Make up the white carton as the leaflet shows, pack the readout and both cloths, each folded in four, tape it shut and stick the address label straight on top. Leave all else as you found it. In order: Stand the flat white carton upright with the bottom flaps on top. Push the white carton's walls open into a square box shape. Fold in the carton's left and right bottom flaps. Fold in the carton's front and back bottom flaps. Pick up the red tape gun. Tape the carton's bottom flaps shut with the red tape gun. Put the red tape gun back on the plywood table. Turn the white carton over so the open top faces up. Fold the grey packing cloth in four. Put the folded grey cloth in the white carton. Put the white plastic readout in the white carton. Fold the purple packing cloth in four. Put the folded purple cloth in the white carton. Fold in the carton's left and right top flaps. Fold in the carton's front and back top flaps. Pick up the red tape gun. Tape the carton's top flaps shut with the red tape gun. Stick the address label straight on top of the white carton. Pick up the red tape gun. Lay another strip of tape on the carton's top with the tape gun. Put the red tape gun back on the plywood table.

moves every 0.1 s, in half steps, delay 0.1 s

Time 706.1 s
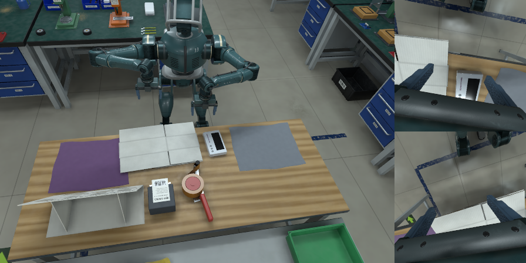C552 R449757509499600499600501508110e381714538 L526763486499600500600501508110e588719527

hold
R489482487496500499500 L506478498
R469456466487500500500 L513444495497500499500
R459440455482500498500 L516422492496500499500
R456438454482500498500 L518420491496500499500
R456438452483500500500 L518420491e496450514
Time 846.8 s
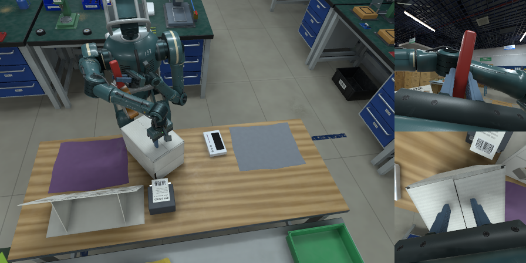C552 R475745423500600500426500432044e406687452 L419697475429456445433517572022e490781534

L501554497e532508544
L503552497e543502532
L507530491e537498510
L512508485e525494493
L513498483e521492486
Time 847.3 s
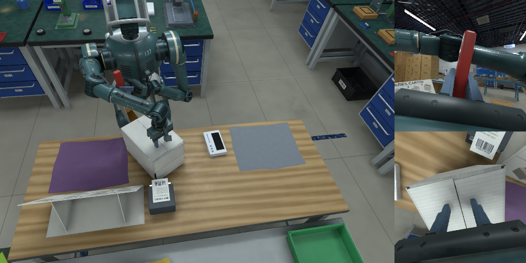C552 R475745423500600500426500432044e406687452 L420708474429456445433517572022e499783544

L514498485e519494487
L509498490e513498493
L504498494498498501500e505500496
Le505498496
hold
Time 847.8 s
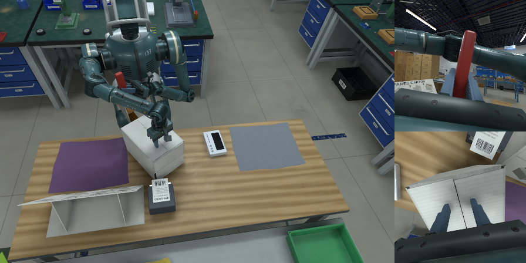C552 R475745423501600500426500432044e406687452 L422708472430455445433516573022e502782542

L501498497
L502498495
L506498494
L504490494
L502480495
L501474497
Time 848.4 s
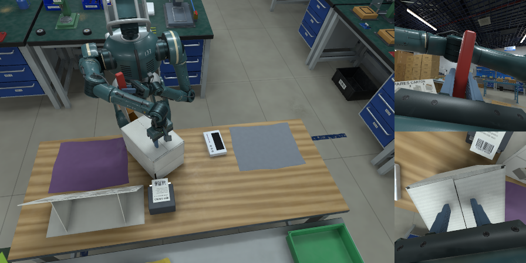C552 R475745422501600500426500432044e406687452 L423708471430455445433515573022e502781541

L501476497
L502474499
L502476499
L501484497
hold
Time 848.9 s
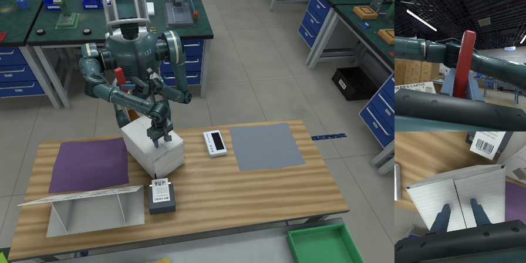C552 R475745422501600500426500432044e406687452 L423701471430455445433515573022e497781538

hold
hold
L501488497
L501478497
L502474499
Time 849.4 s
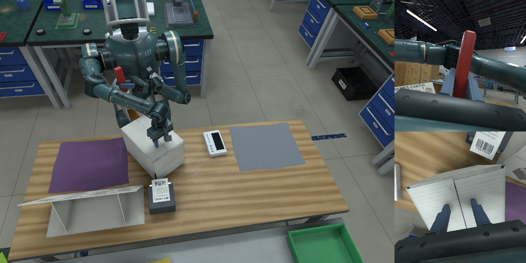C552 R475745422501600500426500432044e406687452 L423699471430455445433515573022e496781537

L502476499
L501478497
L502480495
L506480494
L507484491
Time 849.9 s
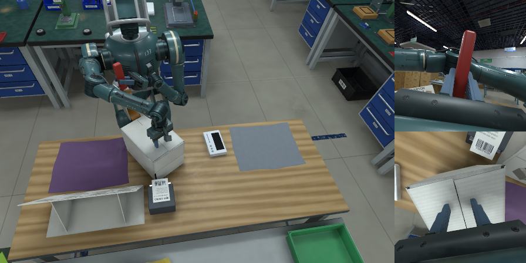C552 R475745422501600500426500432044e406687452 L423694471430455445433515573022e492780533

L511490488
L514492485
L516498479
L516502479
L511500488
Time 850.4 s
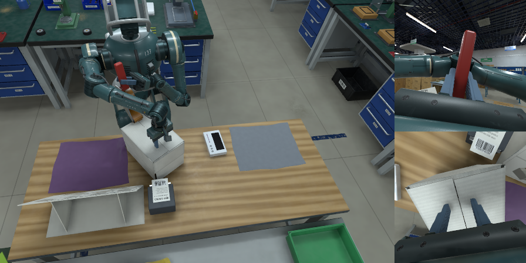C552 R475745422501600500426500432044e406687452 L427692467429455445433518572022e496778528

hold
hold
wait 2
L501504497
L504506494
L513506483
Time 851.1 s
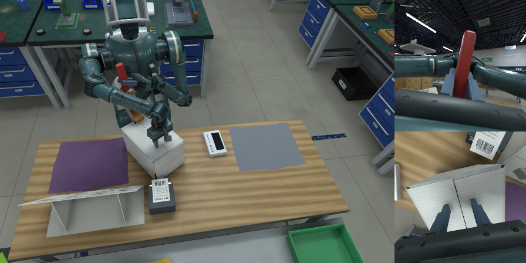C552 R475745422501600500426500432044e406687452 L428692466429455446433518572022e498777528

L520506474
L524506471
L525506470
L527506469
L527506469
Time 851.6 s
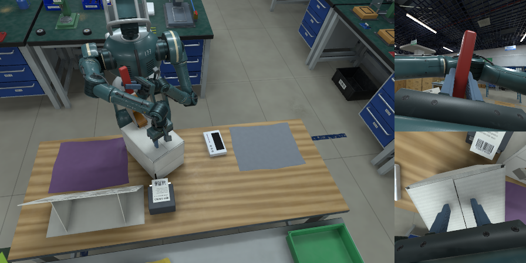C552 R475745422501600500426500432044e406687452 L433692460429455446433519572022e507774525

L525506470
L525506470
L525506470
L524506471
L516506479
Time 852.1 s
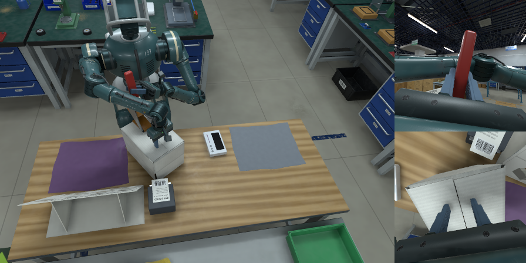C552 R475745422501600500426500432044e406687452 L440692453429455446433519572022e518767523

hold
hold
hold
R499498498
R499488496
R501478496 L501508497
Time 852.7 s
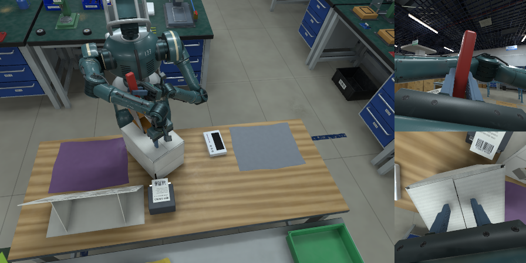C552 R475745422500600500426500432045e406687452 L441692452429455446433519572022e521765522

R501476496 L501510497
R501478496
R500480494500502500535
R494486489504512501500
R485492486510522499500 L501510496
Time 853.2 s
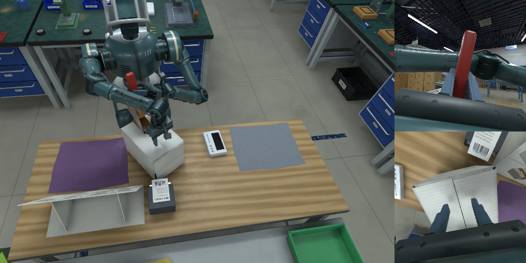C552 R474739421500600500425500434052e407685453 L441692452429455446433519572022e522764522

R479496484513526500500
R479496484513528500500
R481496483513528500500 L502510495505502502500
R481496483513528500500e498502501
R481498483511528500500
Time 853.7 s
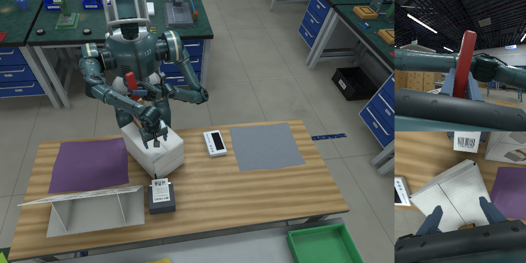C552 R469737417502599512411508455080e406688452 L441692452429455446433520572022e522764522

R481496483511526500500
R481496483513526500500
R482496485513528500500
R485500495511528500500
R491502503511528500500
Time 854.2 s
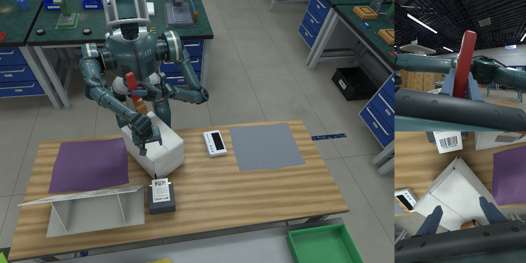C552 R464736413507597522402512482080e406690451 L441692452429455446433520572022e522764522

R492504507513528500500
R492504507513528500500
R492504507513528500500
R492504507513528500500
R491504505513528500500
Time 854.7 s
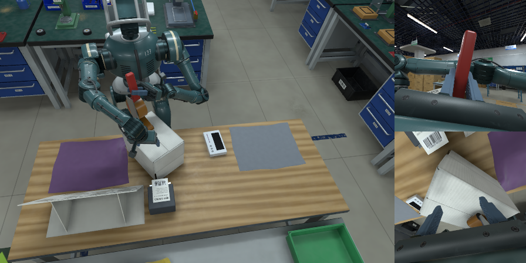C552 R461737415515594531401512510080e399691449 L441692452429455446433520572022e522763522

R494504506512528498500e468498492
R494504506512528498500e468492494
R491502505511528500500e468498494
R491504505513528500500e468504492
R491504505513528500500
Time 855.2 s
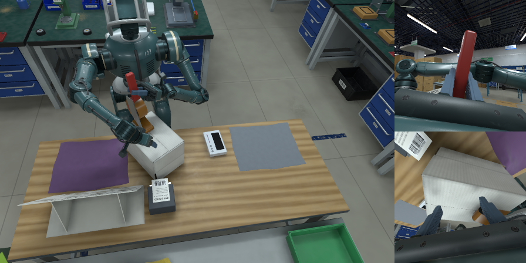C552 R459737417525590536408510538080e390691447 L441692452429455447433520572022e522764522

R492504507513528500500
R494504506513528500500
R493504505513528500500
R493504505513528500500
R493504505513528500500
